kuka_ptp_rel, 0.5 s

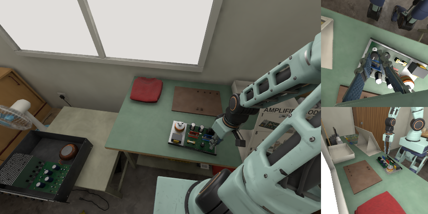R joints 45 16 29 144 -20 23 -30, 297 -86 88, 0 0 -100, -52 85 0, 20. Torso joints 366. Base. Camera -4 143 696, 62 7 -78, 11 -99 0

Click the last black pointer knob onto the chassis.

PTP_REL {A1 -4.47, A2 3.42, A3 -4.55, A4 0.40, A5 -4.71, A6 -3.71, A7 5.05}
GRIP(8.8)
